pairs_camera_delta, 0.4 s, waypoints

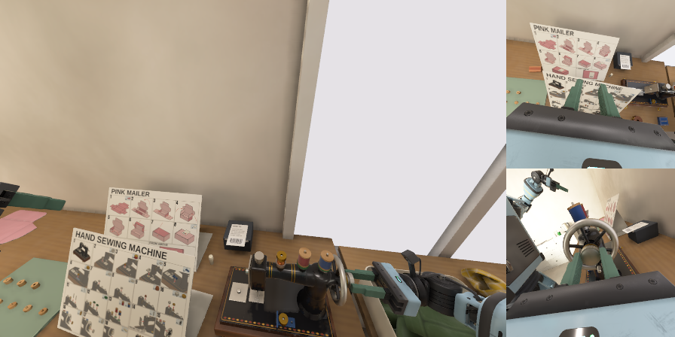R 265 300 450, -99 -6 12, 13 -26 96, 33. L -407 68 334, 17 35 92, 97 12 -22, 30. Base. Camera 1466, 0 -89 -45

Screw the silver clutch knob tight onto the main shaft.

R: position x=+1 y=+0 z=+0 rotation rx=-49.9 ry=-3.0 rz=+6.0 grip=-5 | L: position x=+0 y=+0 z=+0 | base forward=+0 left=+0 turn_left=+0.0
